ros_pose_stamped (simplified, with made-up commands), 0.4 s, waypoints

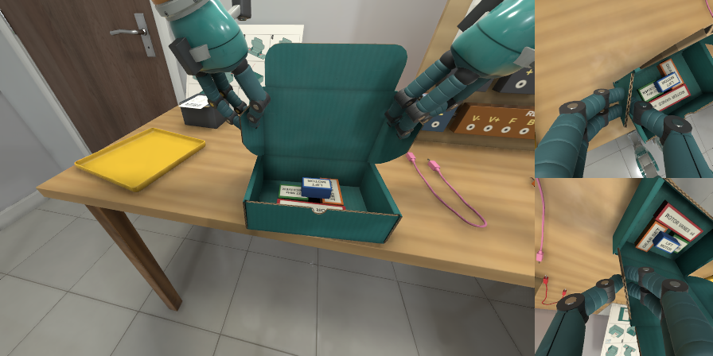R 501 -121 156, 34 31 -88, -58 81 6, 0, tips 0 -7 145, 12 6 146, -12 8 146. L 481 108 153, 37 -25 -90, -44 -90 6, 0, tips 0 8 145, 12 -6 146, -12 -7 146. Base. Head 12 38. Camera 192 18 271, 77 16 -62, 21 -98 0
right_pose: {position: {x: 0.5010, y: -0.1211, z: 0.1564}, orientation: {x: -0.290, y: 0.926, z: 0.102, w: 0.218}}
right_gripper: {position: 0.0000}
right_thumb: {thumb_x: 0.0000, thumb_y: -0.0075, thumb_z: 0.1451}
right_index: {index_x: 0.0115, index_y: 0.0060, index_z: 0.1459}
right_middle: {middle_x: -0.0115, middle_y: 0.0082, middle_z: 0.1461}
left_pose: {position: {x: 0.4808, y: 0.1084, z: 0.1528}, orientation: {x: 0.950, y: -0.213, z: 0.213, w: 0.081}}
left_gripper: {position: 0.0000}
left_thumb: {thumb_x: 0.0000, thumb_y: 0.0082, thumb_z: 0.1450}
left_index: {index_x: 0.0115, index_y: -0.0060, index_z: 0.1459}
left_middle: {middle_x: -0.0115, middle_y: -0.0073, middle_z: 0.1462}
base: {forward: 0.0000, left: 0.0000, turn_left: 0.000}
head: {pan: 0.208, tilt: 0.666}

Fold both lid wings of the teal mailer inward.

right_pose: {position: {x: 0.4885, y: -0.1092, z: 0.1447}, orientation: {x: -0.120, y: 0.934, z: 0.170, w: 0.290}}
right_thumb: {thumb_x: 0.0000, thumb_y: 0.0079, thumb_z: 0.1372}
right_index: {index_x: 0.0115, index_y: -0.0050, index_z: 0.1412}
right_middle: {middle_x: -0.0115, middle_y: -0.0032, middle_z: 0.1408}
left_pose: {position: {x: 0.4750, y: 0.0943, z: 0.1419}, orientation: {x: 0.953, y: -0.050, z: 0.255, w: 0.154}}
left_thumb: {thumb_x: 0.0000, thumb_y: -0.0061, thumb_z: 0.1380}
left_index: {index_x: 0.0115, index_y: 0.0044, index_z: 0.1412}
left_middle: {middle_x: -0.0115, middle_y: 0.0048, middle_z: 0.1412}
base: {forward: 0.0000, left: -0.0001, turn_left: 0.000}
head: {pan: 0.205, tilt: 0.667}
